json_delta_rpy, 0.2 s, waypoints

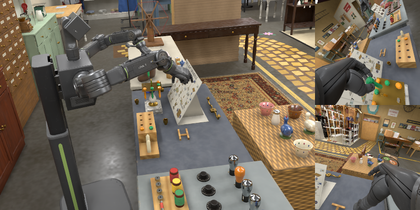R 501 -360 399, 21 44 -87, 90 -44 0, 53, tips 12 -5 104, 12 84 105, 5 37 62, -8 34 55, -18 33 50. L 488 148 316, 0 0 -100, -50 86 0, 15, tips 12 -25 104, 20 -52 105, 5 -53 105, -8 -37 47, -18 -35 43. Base. Camera -21 -1568 961, 27 84 -46, 94 -34 -7

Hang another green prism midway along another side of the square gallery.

{"right": {"position": {"x": 0.0, "y": 0.1, "z": 0.0}, "rotation": {"roll": 0.0, "pitch": 0.1, "yaw": 0.0}, "thumb": {"thumb_x": -0.3, "thumb_y": -0.5, "thumb_z": 0.0}, "index": {"index_x": -0.6, "index_y": -0.9, "index_z": 0.0}, "middle": {"middle_x": 0.0, "middle_y": 0.1, "middle_z": -0.8}, "little": {"little_x": -0.3, "little_y": 0.5, "little_z": -0.5}}, "left": {"position": {"x": 25.9, "y": 50.9, "z": -26.0}, "rotation": {"roll": 0.3, "pitch": -0.1, "yaw": 0.1}, "grip": 0.01, "thumb": {"thumb_x": 1.2, "thumb_y": -14.2, "thumb_z": -4.0}, "index": {"index_x": -1.3, "index_y": 6.1, "index_z": -2.0}, "middle": {"middle_x": 0.1, "middle_y": 8.2, "middle_z": -3.2}, "ring": {"ring_x": -0.2, "ring_y": 0.7, "ring_z": -0.2}, "little": {"little_x": 0.5, "little_y": 0.7, "little_z": 0.8}}, "base": {"forward": 0.1, "left": 0.1, "turn_left": 0.0}}
